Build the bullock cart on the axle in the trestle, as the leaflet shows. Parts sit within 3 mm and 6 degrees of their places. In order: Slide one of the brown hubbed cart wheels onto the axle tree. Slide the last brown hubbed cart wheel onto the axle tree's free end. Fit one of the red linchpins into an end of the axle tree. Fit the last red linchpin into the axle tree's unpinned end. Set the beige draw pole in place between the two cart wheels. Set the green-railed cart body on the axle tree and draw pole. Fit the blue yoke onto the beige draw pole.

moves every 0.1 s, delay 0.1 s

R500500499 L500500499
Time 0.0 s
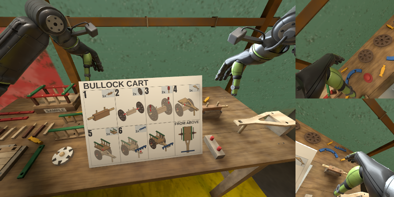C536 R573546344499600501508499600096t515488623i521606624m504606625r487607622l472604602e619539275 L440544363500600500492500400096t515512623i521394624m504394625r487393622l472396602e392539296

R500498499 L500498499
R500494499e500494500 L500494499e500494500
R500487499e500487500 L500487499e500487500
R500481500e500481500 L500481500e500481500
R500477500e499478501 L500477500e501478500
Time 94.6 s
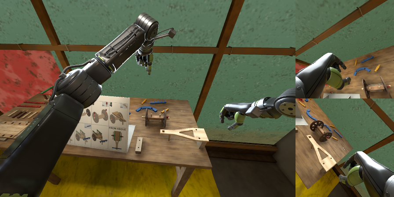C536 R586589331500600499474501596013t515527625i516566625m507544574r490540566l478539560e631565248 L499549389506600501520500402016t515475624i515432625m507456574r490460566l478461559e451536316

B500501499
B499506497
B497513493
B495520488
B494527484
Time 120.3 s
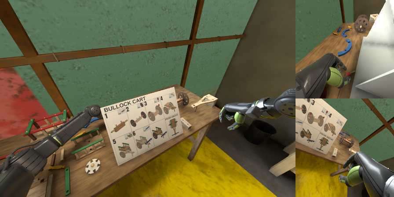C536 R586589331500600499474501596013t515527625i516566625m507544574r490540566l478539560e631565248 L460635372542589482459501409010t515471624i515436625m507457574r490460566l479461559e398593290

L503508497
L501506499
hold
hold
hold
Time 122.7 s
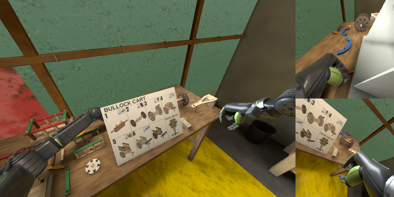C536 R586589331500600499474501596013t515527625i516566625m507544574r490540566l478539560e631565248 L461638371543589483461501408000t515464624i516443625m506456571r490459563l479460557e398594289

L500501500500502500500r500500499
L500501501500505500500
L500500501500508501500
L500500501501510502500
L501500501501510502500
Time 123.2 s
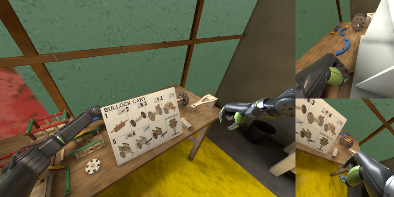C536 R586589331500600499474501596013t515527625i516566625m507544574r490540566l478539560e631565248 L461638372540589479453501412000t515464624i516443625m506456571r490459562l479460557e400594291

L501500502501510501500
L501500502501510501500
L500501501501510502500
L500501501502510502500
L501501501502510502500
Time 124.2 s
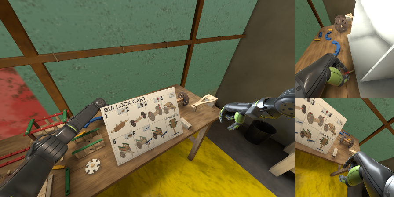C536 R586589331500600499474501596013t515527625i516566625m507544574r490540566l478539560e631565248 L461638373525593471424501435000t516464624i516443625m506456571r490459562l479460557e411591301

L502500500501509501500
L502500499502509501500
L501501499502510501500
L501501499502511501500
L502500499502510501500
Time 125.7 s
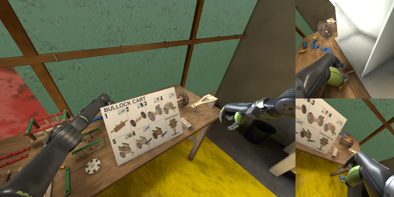C536 R586589331500600499474501596013t515527625i516566625m507544574r490540566l478539560e631565247 L462638374512595470407500464000t515464624i516443625m506456571r490459562l479460557e423585309

Lt500504500i499495500
Lt500505500i499495500
Lt500503500i499495500m500500501r500500501
Lt500502500i500496500m500500502r500500502l500500501
Lt500502500m500500502l500500502
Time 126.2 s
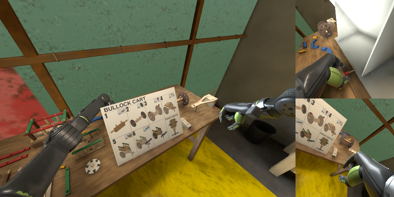C536 R586589331500600499474501596013t515527625i516566625m507544574r490540566l478539560e631565247 L462638374512595470407500464007t515469624i515438625m507456571r490459563l479460557e423585309

Lm500500502r500500502
hold
L500497499m500500501r500501502l500501501
L500492499
L499489501502499501500
L497490502505498502500l501500500
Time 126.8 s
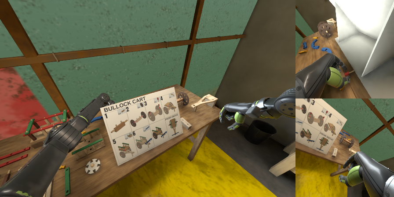C536 R586589331500600499474501596013t515527625i516566625m507544574r490540566l478539560e631565247 L462637374512595470407500464010t515471624i516435625m507456574r491460566l478461559e423584309

L496492502506497503500
L495493502507496503500
L496494503507497503500
L497495502506497502500e486499494
L498497501505498501500
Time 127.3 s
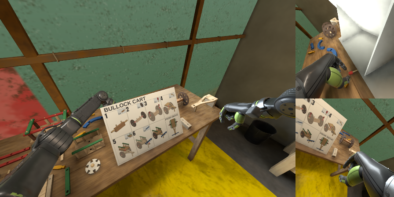C536 R586589331500600499474501596013t515527625i516566625m507544574r490540566l478539560e631565247 L460632376508598481409500459010t515471624i516435625m507456574r491460566l479461559e415585306

hold
hold
hold
Lt500502501i499498501
Lt500510502i499488502
Lt500524502i499474501
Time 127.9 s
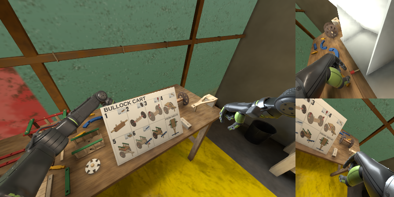C536 R586588331500600499474501596013t515527625i516566625m507544574r490540566l478539560e631565248 L459631376507599486409501458011t515471624i515435625m507456574r491460566l479461559e412585304

Lt500534499i500469499
Lt500528498i500472497
Lt500519497i501484497
hold
hold
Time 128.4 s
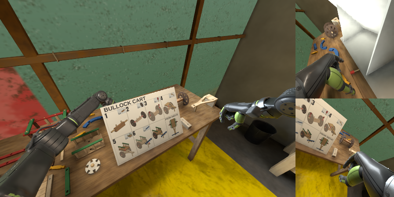C536 R586588331500600499474501596013t515527625i516566625m507544574r490540566l478539560e631565248 L459631376508599486409501458067t515509624i515396624m507456574r491460566l479461559e412585304

hold
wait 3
Lt500489501i500511501
L501500498501501501500
L501501498t500487500i500513499
L501501498t500490496i500513489
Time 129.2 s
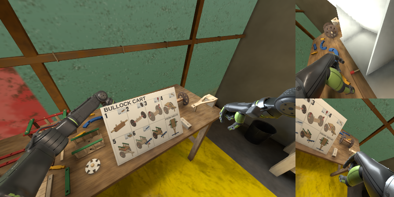C536 R586588331500600499474501596013t515527625i516566625m507544574r490540566l478539560e631565248 L459631376507599486409500459056t515502624i515406625m507456574r491460566l479461559e412585304

L501501498501501500500t500489489i501515483
L501501498t501488483i501511485
L501501498501501501500t501490486i501509492
L501501498501501501500t501487492i501510498
L501501498501502500500t500490498i500505500
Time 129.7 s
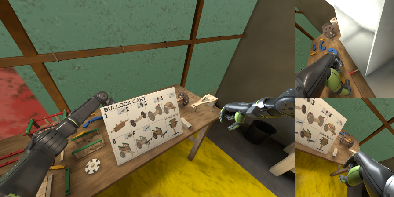C536 R586588331500600499474501596013t515527625i516566625m507544574r490540566l478539560e631565248 L460632376506599487408500460027t516484608i517426607m507456574r491460566l479461559e412585304

L501501498t501490499i501505500
L501501498501501500500t500501500i500501500
L501501498501501501500t500503499i501503499m500500498r500499498l500500499
L501501498501501501500t500499500i500502500m500500501r499500500l500500501
L502501498501501500500t500497500
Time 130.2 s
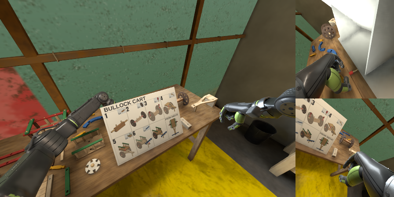C536 R586588331500600499474501596013t515527625i516566625m507544574r490540566l478539560e631565248 L460632375505599489407500462018t517477606i518433607m507456573r490460565l479461559e411586304

L501502498501501500500t501496500r500500501l500500501
L501501498501501500500t500500499i500502500m499500500
Lt500498499i500504499m500500497r500500497l500500497
Lt499500500i500501500m500500499r500500499l500500499
Lt500497500i500502499m500500499r500500499l500500499
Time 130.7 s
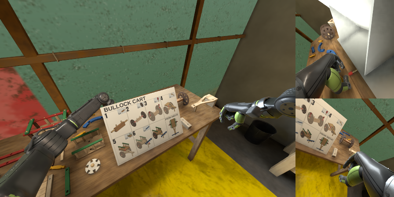C536 R586588331500600499474501596013t515527625i516566625m507544574r490540566l478539560e631565248 L461633375504599490407500464012t517473606i518436607m506456573r490460565l479461559e411586303

Lt501499501i500498501m500500502r500500502l500500501
Lt501500501r500500501
L500501499
L501504498
L501507497
L501509497
L501509497
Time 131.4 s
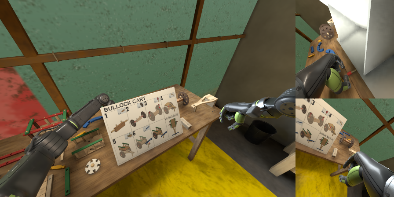C536 R586588331500600499474501596013t515527625i516566625m507544574r490540566l478539560e631565248 L461635374504599490407500463012t518472607i518434608m506457574r490460566l478461559e411587303

L501509497
L501508497
hold
L500501499
hold
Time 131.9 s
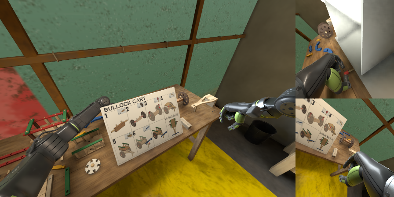C536 R586588331500600499474501596013t515527625i516566625m507544574r490540566l478539560e631565248 L462639373504599490407500464012t518472607i518434608m506456574r490460566l478461559e412589302

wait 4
L500503499
L500506499
L501508498
L500507498
L500504499
hold
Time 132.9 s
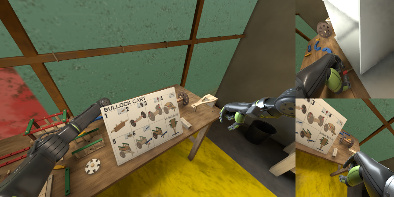C536 R586588331500600499474501596013t515527625i516566625m507544574r490540566l478539560e631565248 L462641373504599490407500463012t518472607i518434608m506456574r490460566l478461559e412590302

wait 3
L500501499
hold
L500502499
hold
L500502498
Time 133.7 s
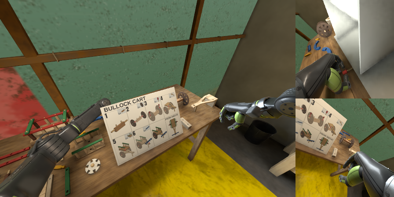C536 R586588331500600499474501596013t515527625i516566625m507544574r490540566l478539560e631565248 L462642373504599490407500463012t518472607i518434608m506456574r490460566l478461559e412590302

hold
hold
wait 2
L500501500
hold
L500502499
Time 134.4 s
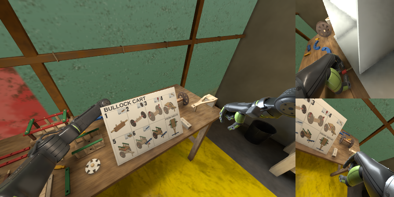C536 R586588331500600499474501596013t515527625i516566625m507544574r490540566l478539560e631565248 L462643373504599490407500463012t518472607i518434608m506456574r490460566l478461559e412591302

hold
L500502499
hold
hold
Lt499500500
hold
Li499500500
hold
hold
Lt500495500i500505500
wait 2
Li500505500
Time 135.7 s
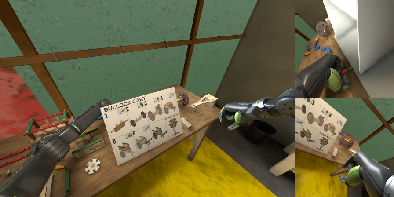C536 R586588331500600499474501596013t515527625i516566625m507544574r490540566l478539560e631565248 L462643373504599490407500463007t517469606i518437608m506457574r490460566l478461559e413591302

Li500505500
Lt500498500i500505500
L500502498t500497500i500505500
Lt500500499i500501500
Lt501498498i501502498m500500498r500499498l501500499
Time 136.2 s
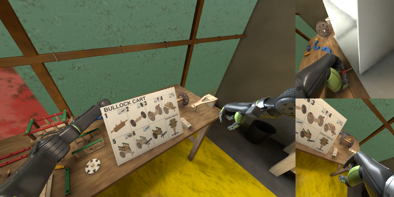C536 R586588331500600499474501596013t515527625i516566625m507544574r490540566l478539560e631565248 L462643373504599490407501463002t517467606i518443608m506457574r490460566l478461559e413591302

Li501503498m500500497r500500497l501500497
L500501499t501496499m500500497r500500497
Lm500500497r500500497l501500497
L500501499i500504499m500500497r500500497
Lm500500497r500500497l500500498
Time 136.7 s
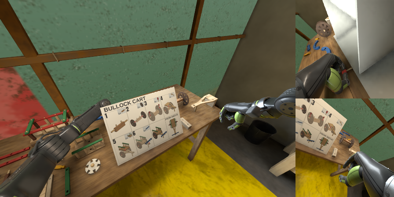C536 R586588331500600499474501596013t515527625i516566625m507544574r490540566l478539560e631565248 L462643373504599490407500463001t518466606i519443607m506456571r490460562l479461556e413591302

Lm500500497r500500497l500500498
hold
Lm500500497r500499498l500499499
hold
hold
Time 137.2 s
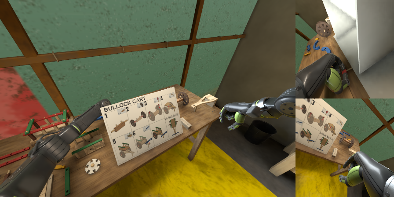C536 R586588331500600499474501596013t515527625i516566625m507544574r490540566l478539560e631565248 L462643373504599490407501464001t518466606i519444608m507456566r491460558l479460553e413591302

L500498499m500499499r499499499l500499499
L500496499
L499493500
L499491500
L499490501
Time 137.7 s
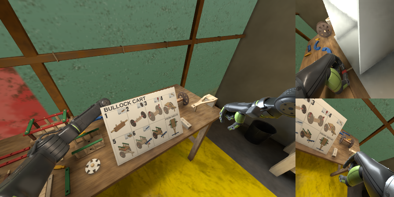C536 R586588331500600499474501596013t515527625i516566625m507544574r490540566l478539560e631565248 L462641373504599490407500463001t518466606i518443608m507455564r490458557l478459552e412590302

L498490502
L497490503
L498491504
L499495502
hold
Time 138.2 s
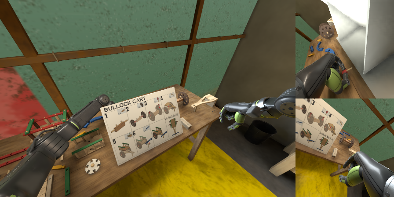C536 R586588331500600499474501596013t515527625i516566625m507544574r490540566l478539560e631565248 L461636375504599490407501463001t518466606i518443608m507455564r490458557l478459552e412588303

hold
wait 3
L496491504
L491481509
L490474512
L490472512500499500500
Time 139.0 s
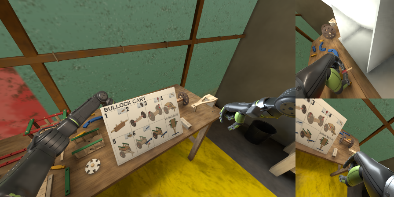C536 R586588331500600499474501596013t515527625i516566625m507544574r490540566l478539560e631565248 L458631378504599490407500463001t518466606i518443608m507455564r490458557l478459552e413586304

L490465512501496500500
L491458512502493500500
L492453511503491499500
L494451510503490499500
L496450507504488499500e488480500
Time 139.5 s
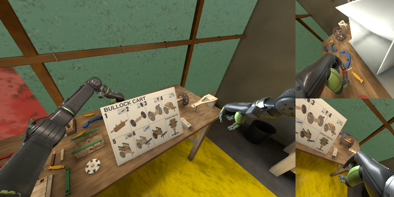C536 R586588331500600499474501596013t515527625i516566625m507544574r490540566l478539560e631565247 L453609384506600494412503453001t518466606i518443608m507455564r490458557l478459552e411576308

L499449504504487499500e487480498
L501449501504485499500e487482496
L504449499505484498500
L508452496505484498500
L512455493505483498500
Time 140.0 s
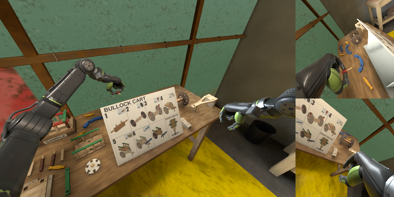C536 R586588331500600499474501596013t515527625i516566625m507544574r490540566l478539560e631565247 L454582386509599504427510432001t518466606i518443608m507455564r490458557l478459552e405566306

L519461487505483498500
L526468482505483498500
L533476478505483498500
L538481475505483498500
L540484472505483498500
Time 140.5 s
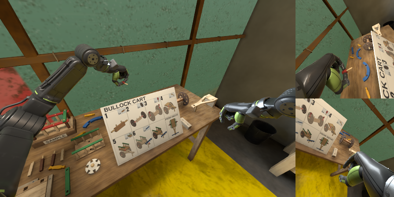C536 R586588331500600499474501596013t515527625i516566625m507544574r490540566l478539560e631565248 L468564379509598517452519414001t518466606i518443608m507455564r490458557l478459552e403561306

L539486473504483498500
L532489478503487498500
L523492483503490499500t499498499i501504498r500499500
L511495491
L503498496
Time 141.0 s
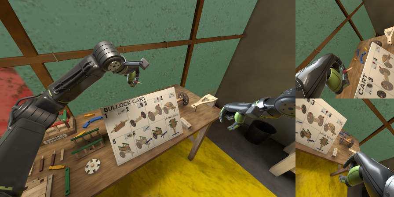C536 R586588331500600499474501596013t515527625i516566625m507544574r490540566l478539560e631565248 L484558368506596526475527407001t517466606i519444608m507455564r490458557l478459552e412557311

hold
hold
hold
B500497502
B501493504
B501488508
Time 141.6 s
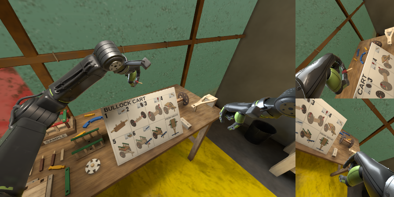C536 R586588331500600499474501596013t515527625i516566625m507544574r490540566l478539560e632565248 L485557367506596526475527407001t517466606i519444608m507455564r490458557l478459552e413557312

B502482511
B502477515
B503472517
B503468520
B504464523
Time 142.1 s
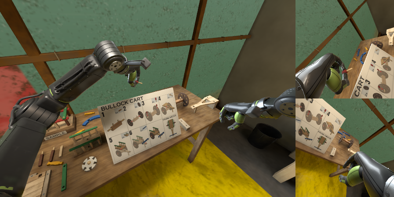C536 R586588331500600499474501596013t515527625i516566625m507544574r490540566l478539560e632565248 L485557368506596526475527407001t517466606i519444608m507455564r490458557l478459552e413557312

B504460525
B505455528
B506451530
B506448533
L501501500 B506446534
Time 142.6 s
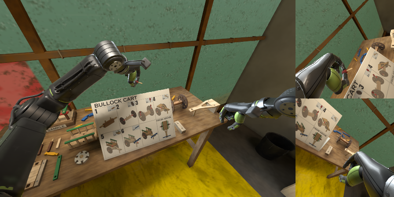C536 R586588331500600500474501596013t515527625i516566625m507544574r490540566l478539560e632565248 L485557368506596526475527407001t517466606i519444608m507455564r490458557l478459552e413557312

B507443536
L500500499 B507441537
B507438539
B508437540
B508436540
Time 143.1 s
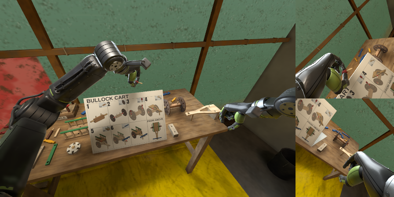C536 R586588331500600499474501596013t515527625i516566625m507544574r490540566l478539560e631565248 L485558368506596526475527407001t517466606i519444608m507455564r490458557l478459552e413557312

B508435540
B508435541
B508435541
B508435541
B508436540
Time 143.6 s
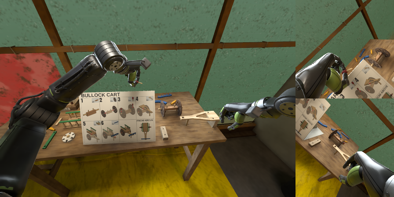C536 R586588331500600499474501596013t515527625i516566625m507544574r490540566l478539560e631565248 L485557368506596526475527407001t517466606i519444608m507455564r490458557l478459552e413557312

Lt501498499 B508438539
B507439538
B507441537
B507444536
B506447534
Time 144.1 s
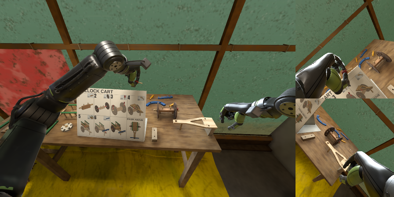C536 R586588331500600499474501596013t515527625i516566625m507544574r490540566l478539560e631565248 L485557368506596526475527407001t518466606i519444608m507455564r490458557l478459552e412557312

B506450532
B505453529
B505456527
B504460525
B504465522
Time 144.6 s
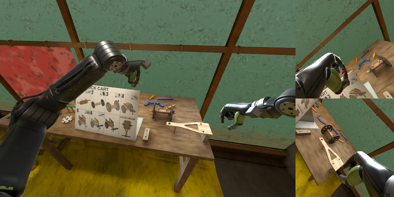C536 R586589331500600499474501596013t515527625i516566625m507544574r490540566l478539560e631565248 L485557368506596526475527407001t518466606i519444608m507455564r490458557l478459552e412557312

B503470519
B502475516
B502479513
B502484510
B501489507
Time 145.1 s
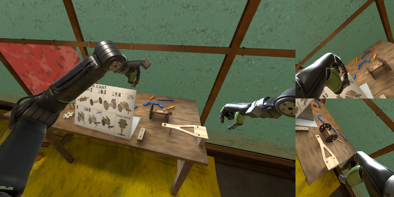C536 R586588331500600499474501596013t515527625i516566625m507544574r490540566l478539560e631565248 L485557368506596526475527407001t518466606i519444608m507455564r490458557l478459552e412557312

B500494504
hold
hold
hold
hold
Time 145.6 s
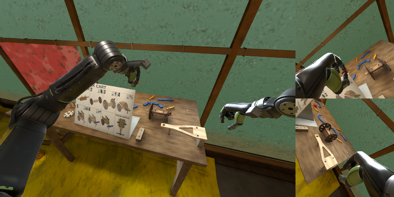C536 R586588331500600499474501596013t515527625i516566625m507544574r490540566l478539560e631565248 L485557368506596526475527407001t518466606i519444608m507455564r490458557l478459552e413557312

hold
L500504494503502503500
L501509489506504507500
L501516486509506510500
L502521485510508511500
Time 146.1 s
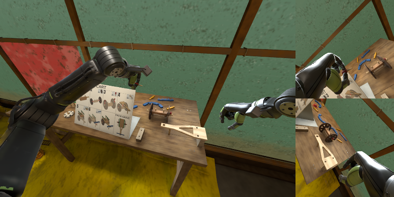C536 R586588331500600499474501596013t515527625i516566625m507544574r490540566l478539560e631565248 L485560365501595531469530410001t518466606i519444608m507455564r490458557l478459552e412557311

L502525485511509512500
L501526487511508513500
L501526488511508513500
L501526488511508512500
L502526489511508512500
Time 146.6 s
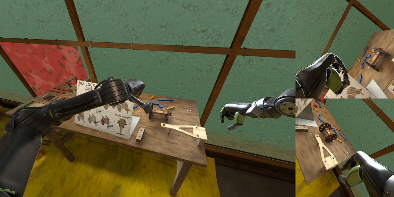C536 R586588331500600499474501596013t515527625i516566625m507544574r490540566l478539560e631565248 L485573359486585551448537423001t518466606i519444608m507455564r490458557l478459552e407564308

L501527490511508513500
L501528491511509513500
L500528492511509512500e494509493
L500528493510508512500
L500527493511508512500
